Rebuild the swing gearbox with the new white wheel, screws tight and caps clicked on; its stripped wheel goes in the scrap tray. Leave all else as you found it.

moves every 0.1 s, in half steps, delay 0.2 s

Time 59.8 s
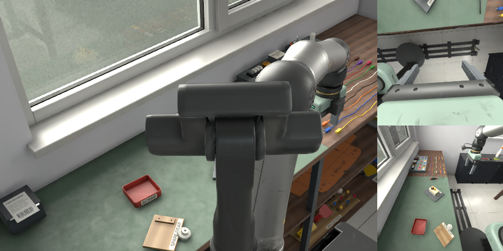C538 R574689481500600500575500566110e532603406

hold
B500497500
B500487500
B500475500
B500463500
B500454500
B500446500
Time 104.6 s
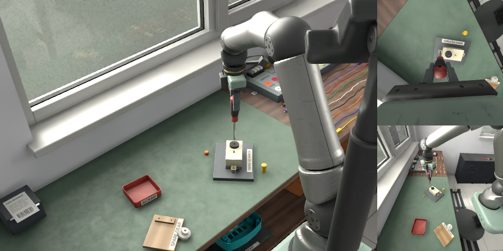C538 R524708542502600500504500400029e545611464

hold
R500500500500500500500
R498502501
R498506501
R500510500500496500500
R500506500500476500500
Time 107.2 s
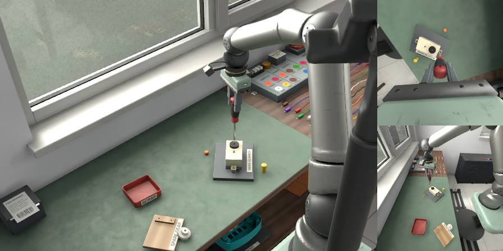C538 R523709542498600498433500574029e569614473

R503504501500388500500
R503504501500410500500
R501504502500434500500
R501504502500464500500
hold
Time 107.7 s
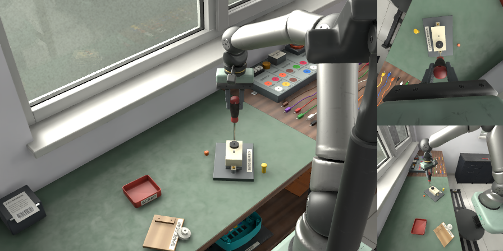C538 R524709542500600497400500493029e575617477

hold
hold
R500498500502508499500
R500492500502518499500
R500492500502536499500
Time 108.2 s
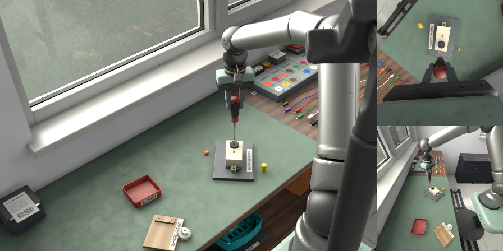C538 R524709542500600497400500492029e575617477

R500496500500554500500
R500498500500578500500e487492490
R500498500500600500500
R500500500500608500500
R498500501500610500500
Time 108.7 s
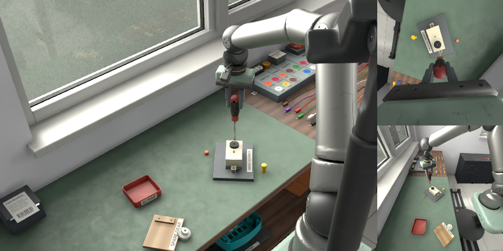C538 R524708542499600498420500560029e571615474

R498500501500610500500
R500498500500610500500
R500498500500610500500
R500498500500610500500
R500500500500612500500
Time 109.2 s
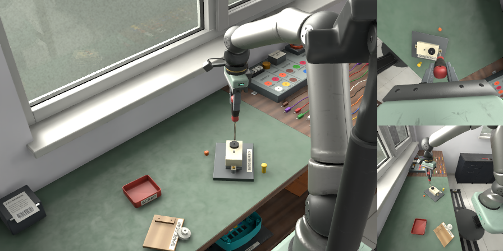C538 R524708542497600500503500600029e564611470

R501500502500612500500
R501500502500610500500
R500500500500610500500
R500500500500610500500e482498492
R502498499500610500500
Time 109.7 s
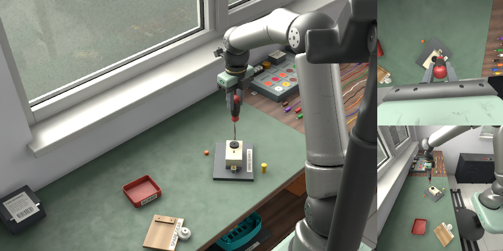C538 R524708542499600502594500535029e556610466

R502498499500612500500
R500500500500612500500
R500500500500610500500
R500500500500610500500
R500500500500612500500
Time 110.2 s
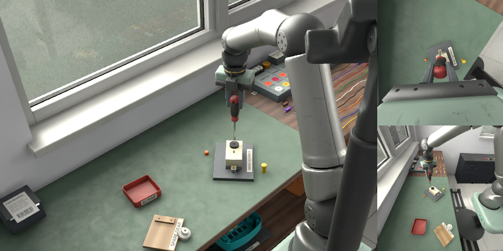C538 R524708542502600502582500443029e550610464

R500500500500606500500
R499500498500586500500
R499500498500564500500
R502500499500536500500
hold
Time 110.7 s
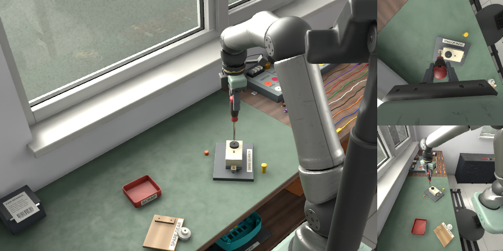C538 R524708542502600500508500400029e545611463

R500498500
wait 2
R500500500
R498502501
R498508501
R500512500500496500500
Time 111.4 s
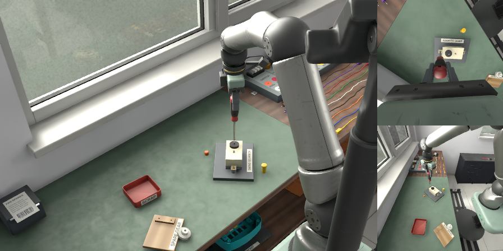C538 R524708542502600500503500400029e544611464

R500508500500476500500
R500504500500450500500e518498506
R501504502500420500500
R501504502501396502500
R500504500500388500500
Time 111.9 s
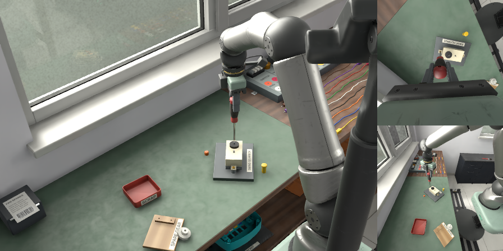C538 R524709542503600501539500408029e547611465

R500504500500386500500
R500504500500384500500
R501504502500386500500
R501504502500386500500
R500504500500386500500
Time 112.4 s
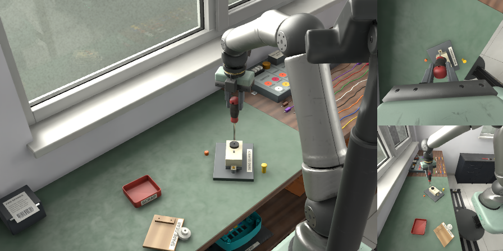C538 R524709542500600503600500491029e553610466

R500504500500386500500
R500504500500386500500
R500504500500386500500e533508517
R500504500500386500500
R502504499500386500500
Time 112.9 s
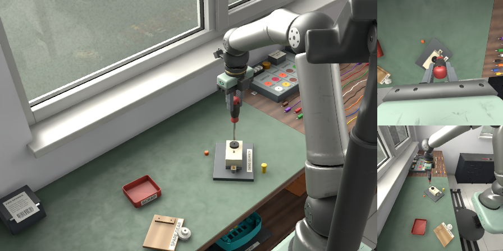C538 R523709542498600502563500578029e561611469

R500504500500384500500
R500504500500384500500
R502504499500386500500
R502504499501386502500
R500504500500386500500
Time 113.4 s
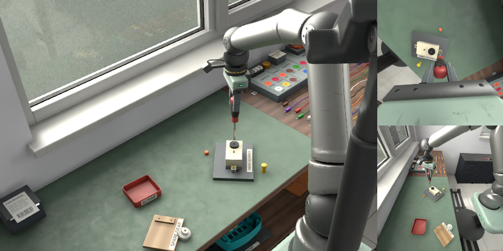C538 R523709542498600499459500591029e568613473

R500504500500386500500
R503504501501390502500e534518519
R503504501501408502500
R501504502500434500500
R500504500500464500500
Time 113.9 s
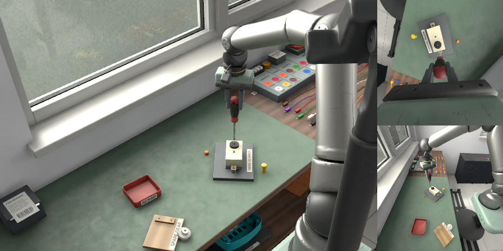C538 R524709542500600497401500510029e575617477

hold
hold
hold
R500494500
R500484500
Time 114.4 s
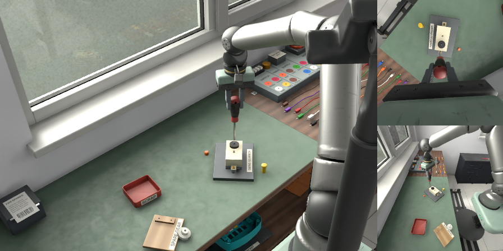C538 R524709542500600497401500487029e576618478

R500470500500504500500
R500462500500510500500
R500462496500524500500
R499466492500538500500
R497474488500556500500
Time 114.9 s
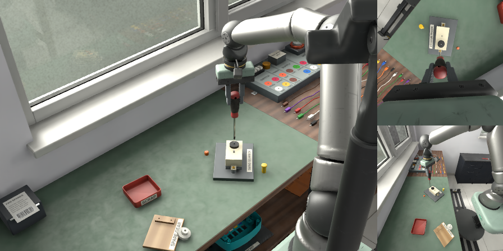C538 R524702542500600497400500494029e575615474

R499480487500572500500
R498488484500586500500
R497494482500598500500
R496498480499602498500
R499500481499606498500
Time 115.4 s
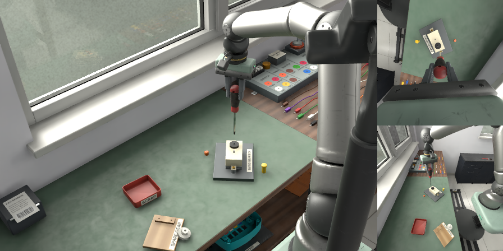C538 R523697538498600498418500557029e570610466

R499500481500608500500
R499498481500608500500e487484473
R498500479500608500500e487486475
R498500479500608500500
R498500479500608500500
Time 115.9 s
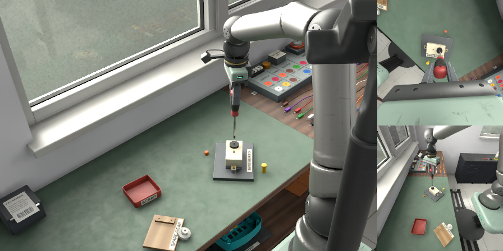C538 R522697533498600500507500600029e565605458

R499498481499608498500
R499498481499608498500
R498500479500608500500
R498500479501608502500
R499500481500608500500
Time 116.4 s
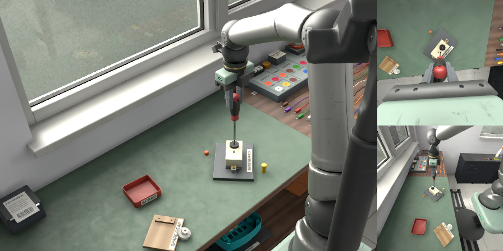C538 R522697527500600502590499544029e560602451

R499500481498608501500
R498498479500608500500
R500498478500608500500
R498500479500608500500
R498500479500606500500
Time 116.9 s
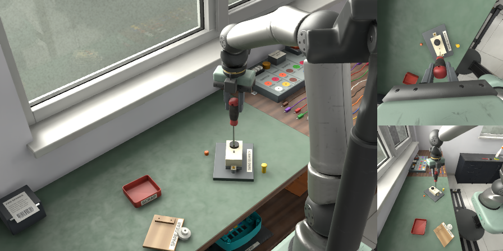C538 R522697521501600502583500445029e558601446

R498500479500606500500
R499504481500600500500
R498510484500592500500
R498518486500578500500e502500499
R499524487500562500500
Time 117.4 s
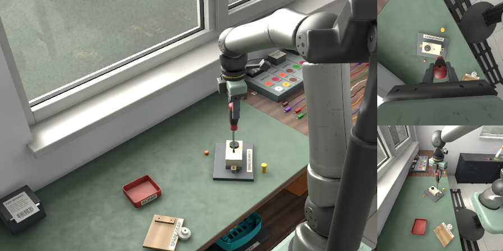C538 R521698516502600500490500400029e556600443

R499532492500544500500
R498536494500528500500
R499530498500516500500
R501522497
hold
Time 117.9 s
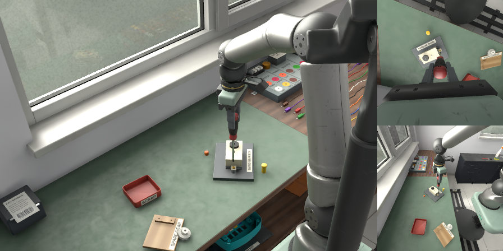C538 R521706513502600499454500411029e555601445

R500502500
hold
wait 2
R501502502
R502506504
R501508502
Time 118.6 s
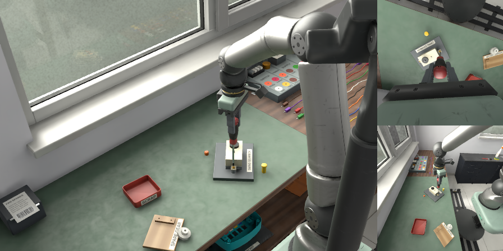C538 R521708513502600499454500411029e555601446

R500508500
R502508499
R502508499
R500506500
R500500500
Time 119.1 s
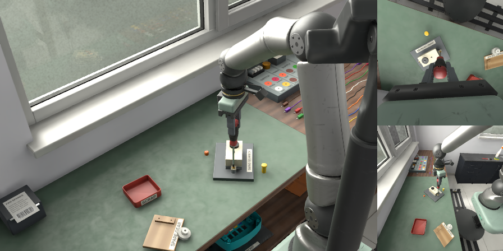C538 R521710514502600499454500411029e554601447

hold
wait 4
R500504500
R500508500500498500500
R500508500500482500500
R500508500500460500500
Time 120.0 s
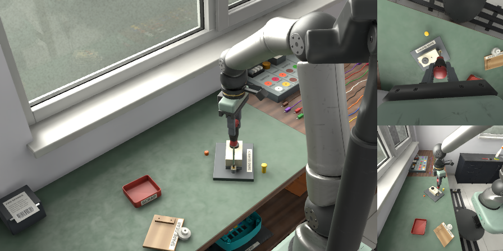C538 R521710514502600499454500411029e554602447

R500508500500438500500
R501508502500422500500
R501508502500416500500
R501506502500414500500
R500506500500412500500
